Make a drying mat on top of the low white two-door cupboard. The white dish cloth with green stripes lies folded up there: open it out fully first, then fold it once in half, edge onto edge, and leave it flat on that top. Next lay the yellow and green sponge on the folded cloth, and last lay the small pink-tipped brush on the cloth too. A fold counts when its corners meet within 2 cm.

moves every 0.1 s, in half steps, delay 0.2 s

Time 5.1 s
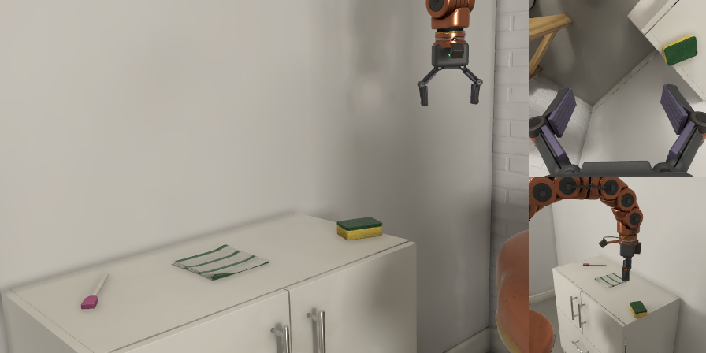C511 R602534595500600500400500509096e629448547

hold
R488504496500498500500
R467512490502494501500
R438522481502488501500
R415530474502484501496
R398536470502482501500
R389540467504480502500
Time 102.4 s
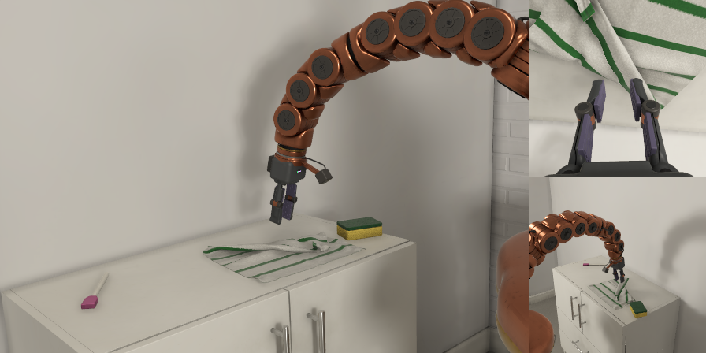C511 R504588586485598511439500420030e557498549

R443502513500504500500e460548508
R443504518502506501500e467552512
R435510520505506507500e466562509
R414516527516506517500e464570499
R415520530518508521500e471570494
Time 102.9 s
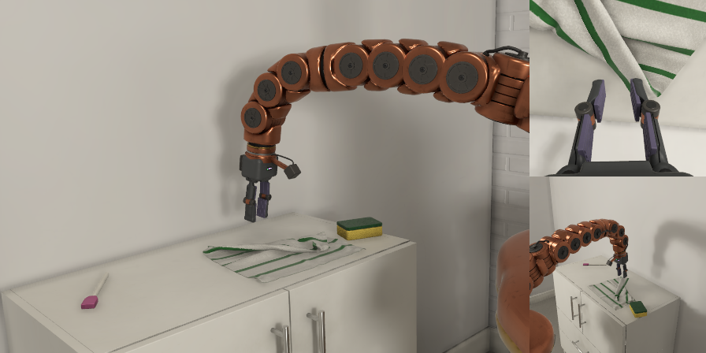C511 R488589590486598511437500422030e545512552

R431518525515506519500e480560492
R457508518511504514500e488536494
R483504511507502508500
hold
hold
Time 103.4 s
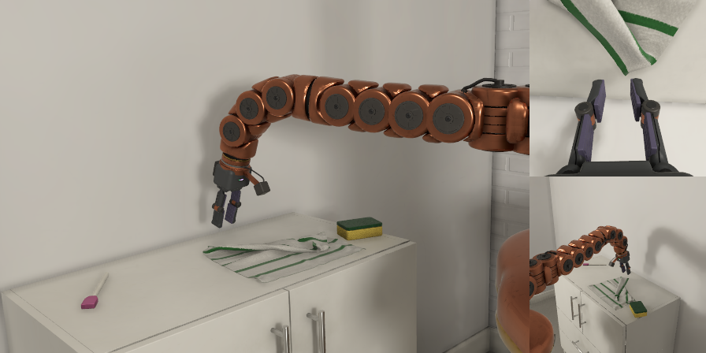C511 R473593595475594522434500425030e540527551

hold
R499498502
R497502501502504501500
R486520502506516505500
R471538503514530512497
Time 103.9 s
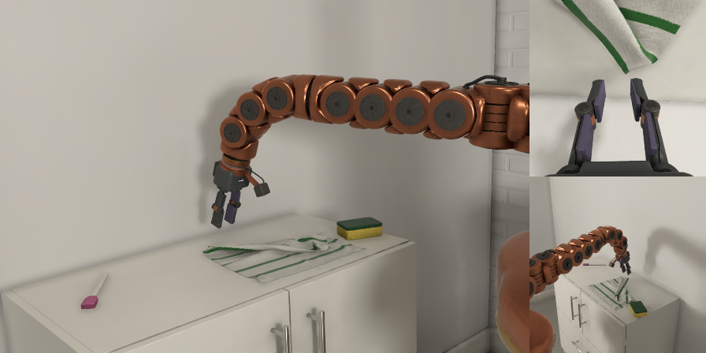C511 R473593595475594523433500426030e540526550

R463552501517536515500
R466554500517536515500
R479550501513526509500
R488534501509512505500
R497520501504504502500
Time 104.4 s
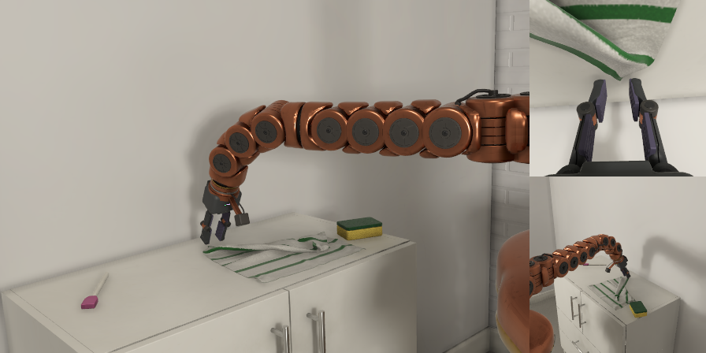C511 R465605596474587542415500447027e533540540

R500508500499502502473
R500506500500500500500
hold
R499506497
hold
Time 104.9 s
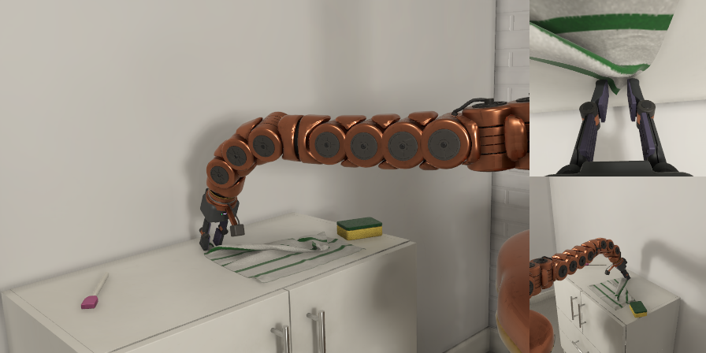C511 R465606596474586543414500448011e533543540

hold
hold
hold
R501502498
R502492496
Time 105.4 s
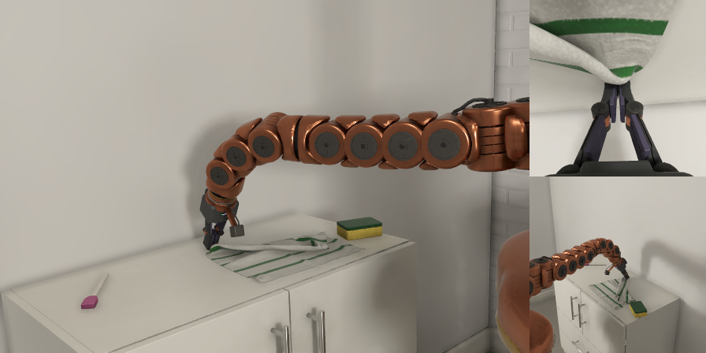C511 R465606596474586543414500448002e533543539

R502480496
R503472495
R502474496
R501482498
hold
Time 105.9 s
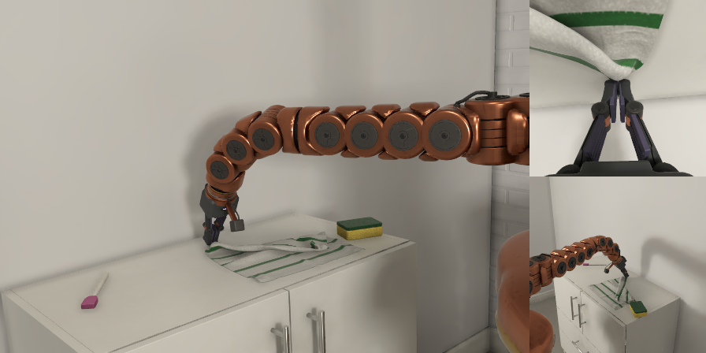C511 R465602595474587543415500448002e533537539

hold
R500498500
hold
hold
R500498500
R500496500
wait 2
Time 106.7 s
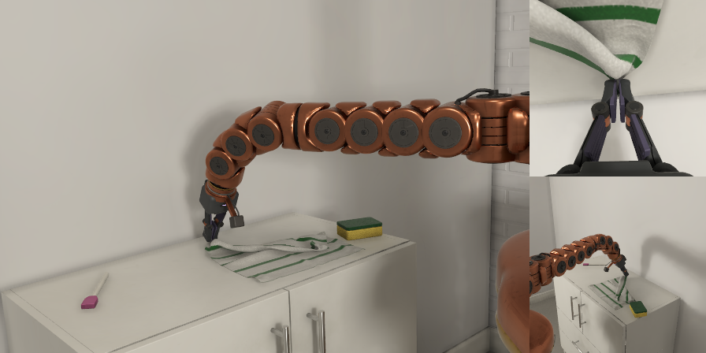C511 R465601595474587543415500448002e533536539

hold
R503478486500508500500
R507456470500514500500
R511440452502518501500
R517446446501522498500e496440442
R519444438501522498500e497444436
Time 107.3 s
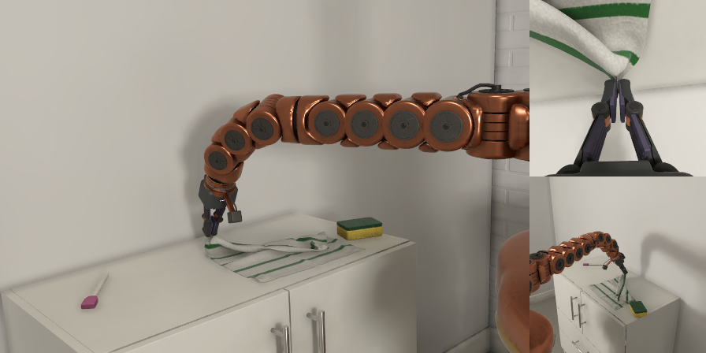C511 R466594589477586545411500455002e532526533

R527458435501524498500e501448433
R530464430503524499500e507446434
R536480426503522499500e508452437
R538490427501522498500e511458445
R543504426501524498500e508462455
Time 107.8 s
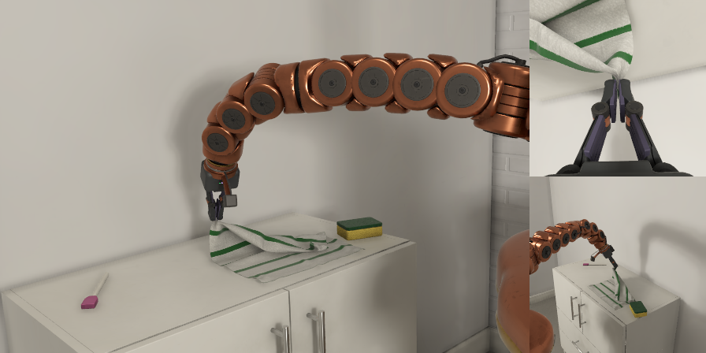C511 R473583572485585550404499473002e534510516

R545514431501524498500
R548524435501524498500
R547538441499524497500
R545550449501524498500
R542562459501524498500
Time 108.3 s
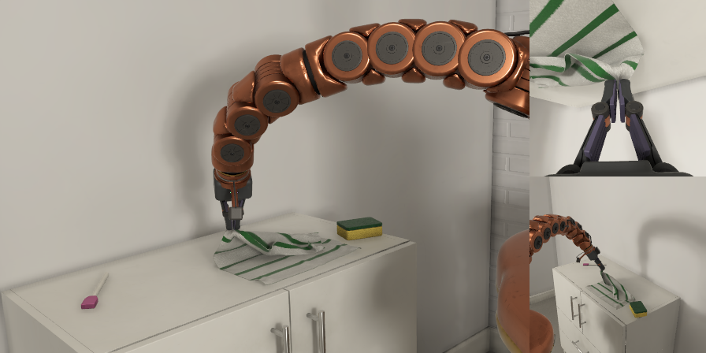C511 R483586555495584553400499491002e536504505

R536566469500524500500
R500500500500500500500
hold
hold
hold
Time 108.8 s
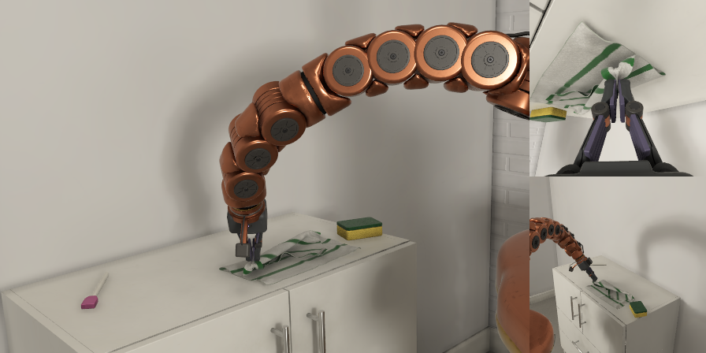C511 R488593549501584554400500502002e535507501

hold
hold
hold
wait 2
R514508491496494507500
R526520480490486515500
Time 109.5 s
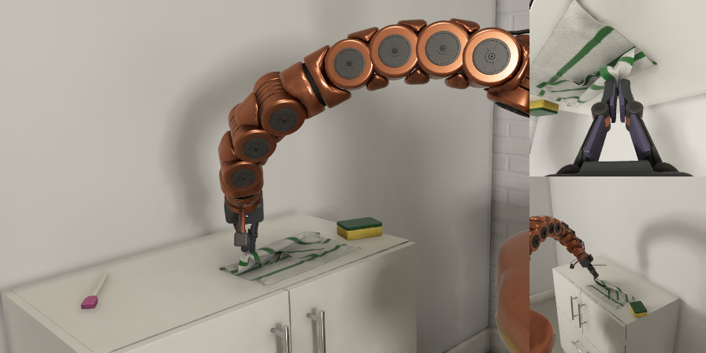C511 R488594549501584554400500502002e535507501

R533528475487486516500
R528532476488488514500
R524532481490490511500
R522532484491490509500
R512520490
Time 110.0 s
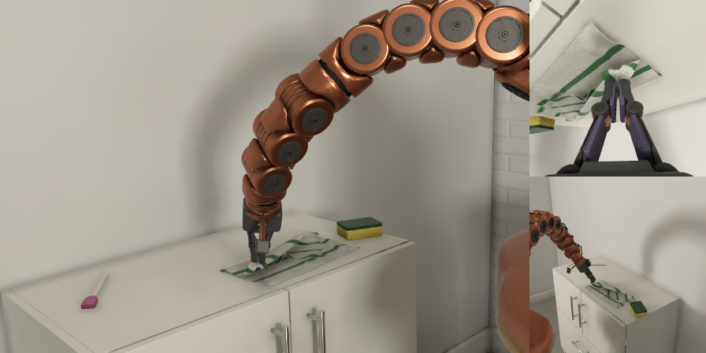C511 R495601544485587547401488491002e543501504

hold
hold
hold
hold
R500498500502500501510
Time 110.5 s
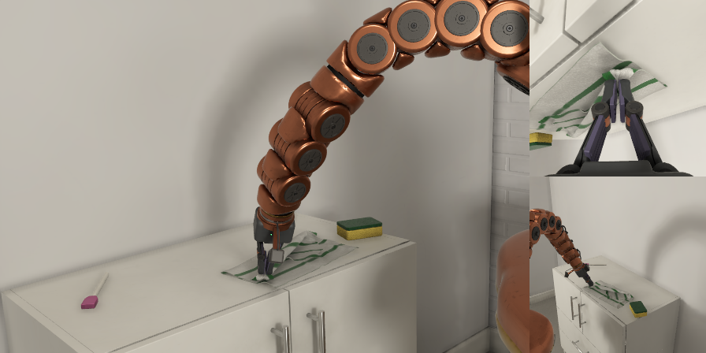C511 R496603542482588545402485489002e545501505

R502496501500500500520
R502496501500500500500
R500496500500500500523
R499488497
R501476494500500500510
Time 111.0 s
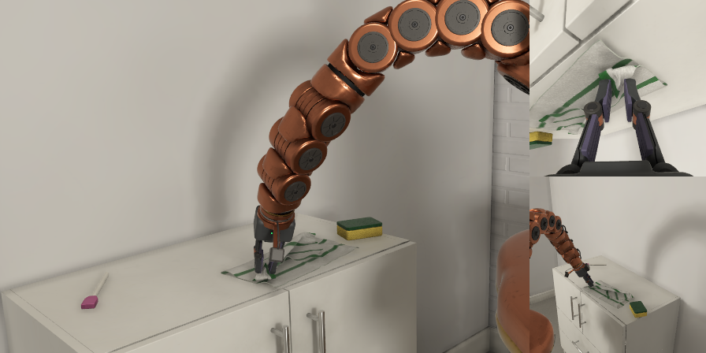C511 R497603542482588545402485489024e545501505

R505460494498496499500
R510452498494490495500
R517460511487476486500
R522476523479462480500
R526486532475456478500
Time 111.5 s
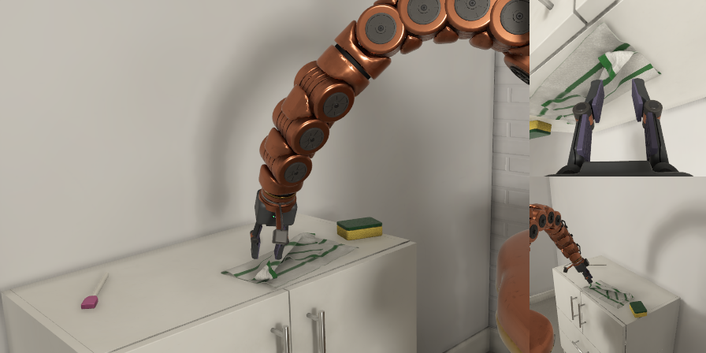C511 R499593542482590539402489481034e550493510

R531492536476454476497
R532494539476454476500
R533496540476454476500
R534498538476454476500
R534498538480452478500
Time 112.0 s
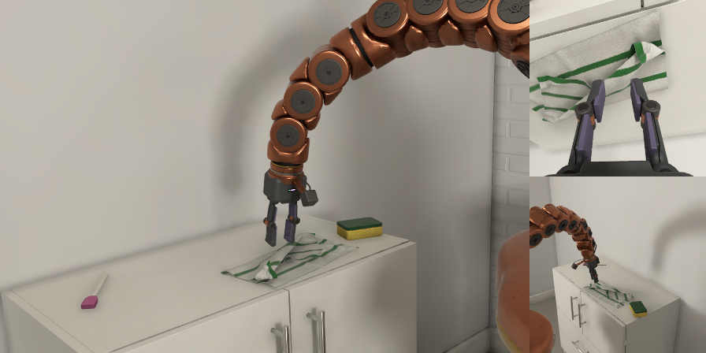C511 R507591552491599511417499444031e559493530

R538500544489448486500
R541504551497444494500
R547510552499444497500
R548510554501444498500
R547510556503446499500
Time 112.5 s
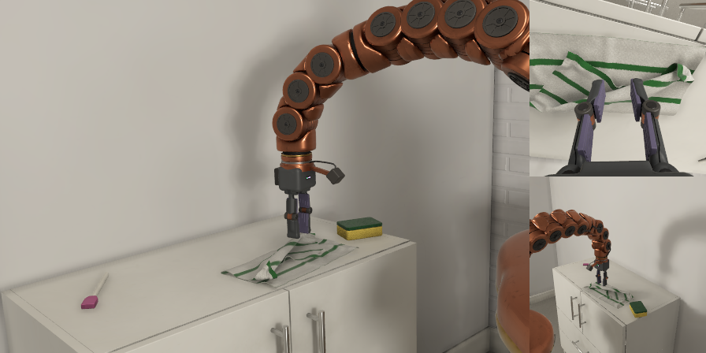C511 R517591564500600499452499413031e562496541

R543510552502450501500e532510534
R535508541500460500500e526508527
R522506527500472500500
R511502514500486500500
hold
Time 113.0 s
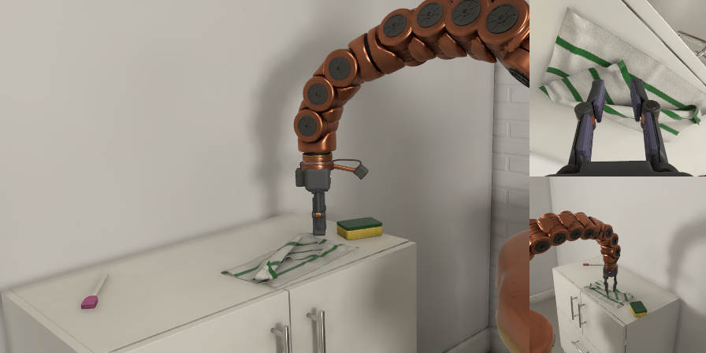C511 R528594576500600499491499400031e569497550

R500500500
hold
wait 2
R501512503501488494500
R500528504501476489497
R499536506500470487500
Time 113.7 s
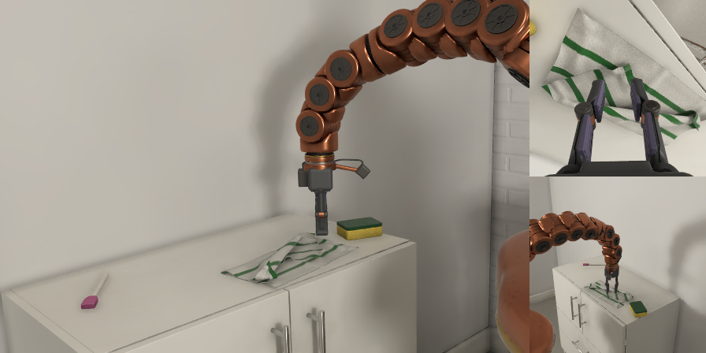C511 R528595576501600500495500400031e568498550

R502536505502472488500
R502532501502482492500
R502530501500492496500
R502526501
R502524501
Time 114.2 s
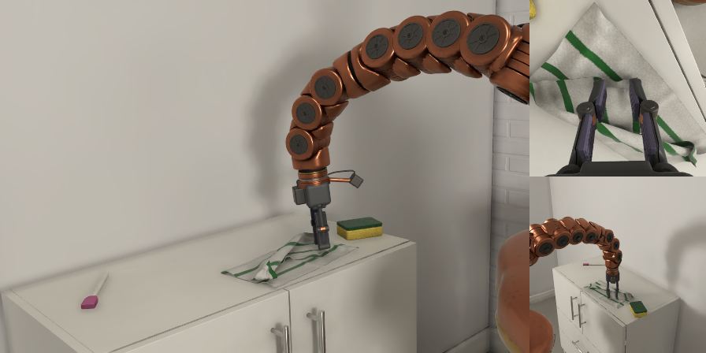C511 R528604577510599501514500401028e560506548

R502514501
hold
hold
hold
R500500500
R500498500500500500490
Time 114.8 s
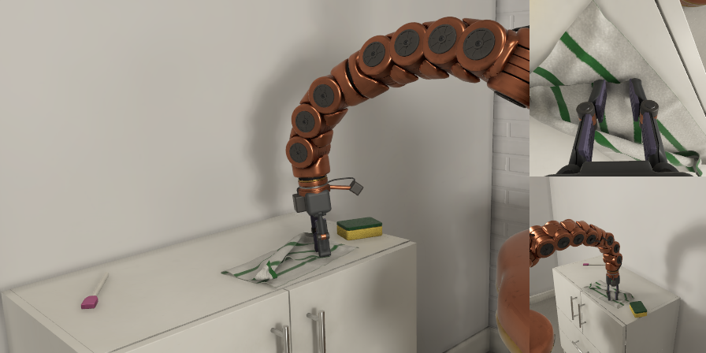C511 R528607577510599501514500401028e559507548

R500498500500500500490
R502498501500500500490
R500498500500500500490
R500498500500500500491
R500500500500500500493
hold
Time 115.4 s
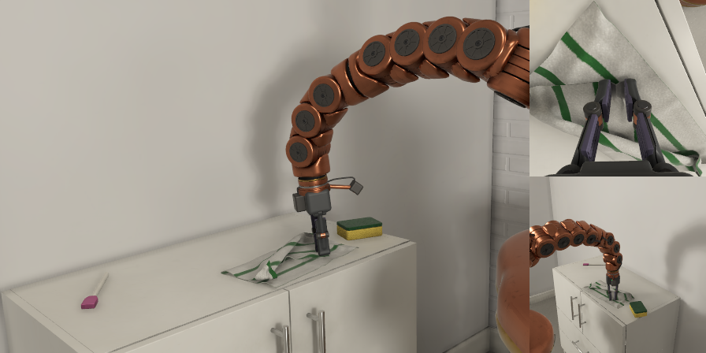C511 R528606577510599501514499401011e559507548

R501500498502500501495
R501498498
R500498500500500500500
hold
hold
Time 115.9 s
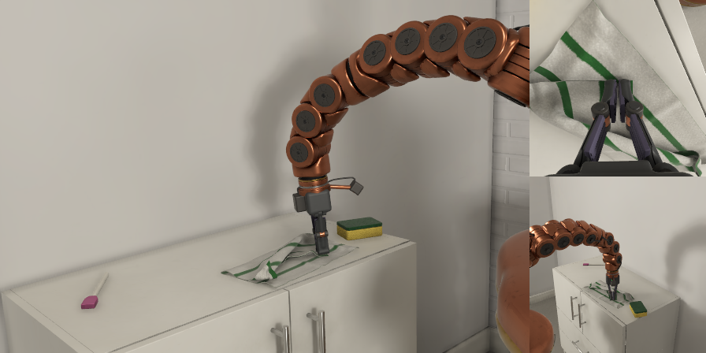C511 R528606577510599502514500401002e559507548

R503498499
R504488500
R506480501
R506476501
R504480500
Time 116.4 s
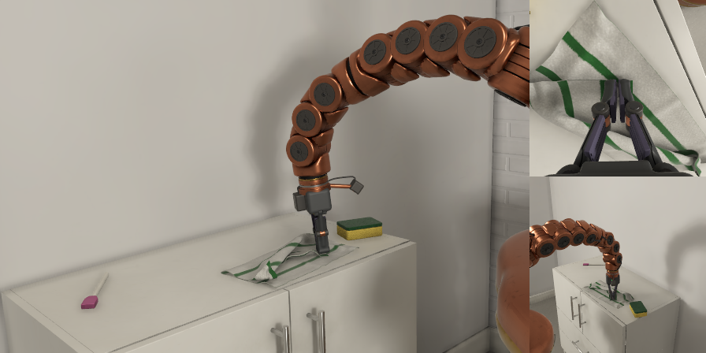C511 R528604577510599502514500401002e561505549

R504488500
hold
hold
R500500500
hold
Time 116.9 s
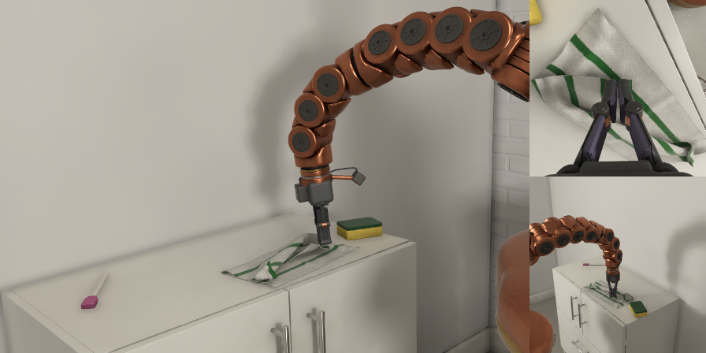C511 R529601577510599501514500401002e562503549

hold
hold
R500502500
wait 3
R516500508500482500500
R530500516500466500500
